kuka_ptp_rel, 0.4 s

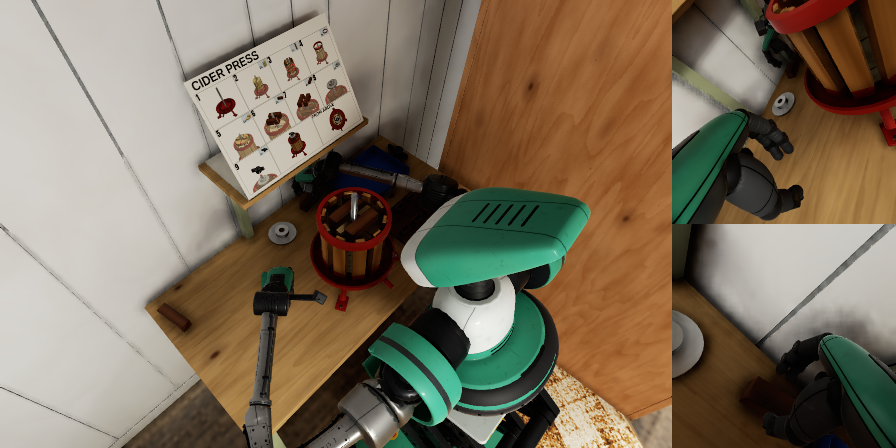R joints 82 18 -62 52 48 -58 21, 752 -127 66, 0 -1 -100, 98 17 -1, 45, tips 15 17 124, 24 77 125, 6 77 125, -10 40 66, -22 39 59. L joints 110 87 -92 133 89 -51 6, 453 206 191, 7 -5 -100, -74 66 -8, 36, tips 14 -21 124, 24 -72 126, 6 -73 126, -10 -40 66, -22 -39 60. Torso joints 152. Base. Camera -4 471 1168, 43 -42 -80, -71 -70 -1

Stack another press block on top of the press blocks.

R: PTP_REL {A1 0.30, A2 -0.65, A3 -0.05, A4 -1.26, A5 0.50, A6 0.23, A7 -1.04}
R: GRIP(45.4)
L: PTP_REL {A1 -0.02, A2 0.01, A3 -0.02, A4 -0.08, A5 0.06, A6 0.04, A7 -0.10}
L: GRIP(36.8)
